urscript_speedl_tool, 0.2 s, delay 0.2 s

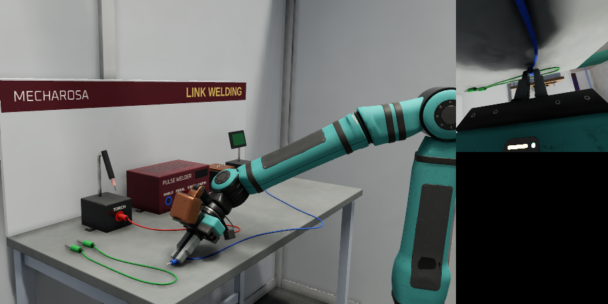R -111 430 975, -55 64 -53, 70 1 -72, 10. Base. Camera 452, 0 17 99, 100 -2 0

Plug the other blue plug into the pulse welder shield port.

speedl(in_tool([-0.029, 0.002, -0.021, 0.00, 0.00, 0.00]), a=5)
rq_move(255)
set_base([0.000, 0.000, 0.00])
